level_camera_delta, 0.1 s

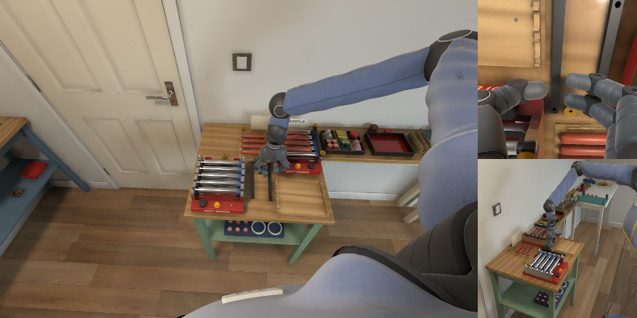R 141 818 586, 0 100 0, -100 0 7, 22, tips 0 -24 158, 15 20 159, -15 20 159. Base. Head -19 51. Camera 868, 0 78 63, 100 0 0

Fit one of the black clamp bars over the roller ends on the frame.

R500501500500500500497t500503499i500498499m500498499
